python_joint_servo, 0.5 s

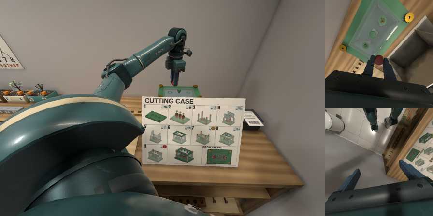R joints 131 39 -94 114 -52 97 -104, 329 -125 383, 0 0 -100, 0 100 0, 110. L joints 76 63 -53 71 -104 112 -12, 484 498 249, -1 -1 -100, -27 -96 1, 24. Torso joints 483. Base. Head 53 38. Camera 81 69 543, 47 62 -62, 80 -61 0
right.servo_j([2.281, 0.684, -1.639, 1.990, -0.913, 1.693, -1.812])
right.gripper.move(0.110)
left.servo_j([1.334, 1.093, -0.923, 1.236, -1.817, 1.954, -0.207])
left.gripper.move(0.024)
torso.move(0.483)
base.move(0.000, 0.000, 0.000)
head.move(0.920, 0.671)

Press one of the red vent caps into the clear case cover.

right.servo_j([2.279, 0.685, -1.640, 1.996, -0.915, 1.689, -1.810])
left.servo_j([1.482, 0.700, -1.069, 0.599, -1.988, 1.759, -0.321])
left.gripper.move(0.002)
torso.move(0.486)
